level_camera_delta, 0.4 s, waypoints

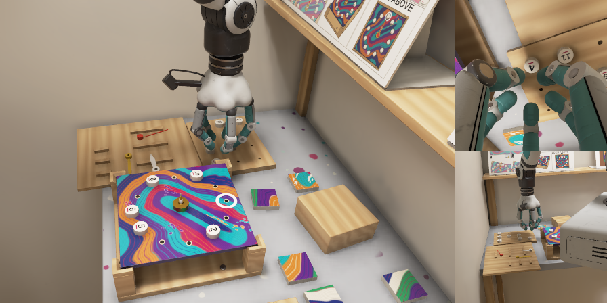R 11 434 627, 0 100 -1, 83 1 56, 32, tips 0 -24 146, 22 -7 146, 14 20 146, -14 19 146, -23 -8 146. Base. Camera 510, 3 59 80, 100 -5 0

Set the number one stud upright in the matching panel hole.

R524531560501508499501t500499500i501500500m500501500r500501500l499499500 B500500500
